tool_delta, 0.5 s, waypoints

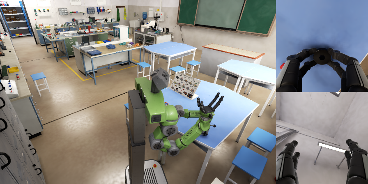R 464 540 822, -7 -99 -10, -96 9 -28, 126, tips 18 -74 147, 18 74 147, -18 74 147, -18 -74 147. L 708 1218 1181, 0 100 -1, -31 -1 -95, 27, tips 19 22 145, 18 -21 145, -18 -21 145, -18 22 146. Base. Camera 1233, 0 51 86, 100 0 0

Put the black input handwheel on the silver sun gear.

R500500500t500500500i500500500m500500500r500500500 L470480460500500490485t499487495i500521492m500520493r500478492 B500500500
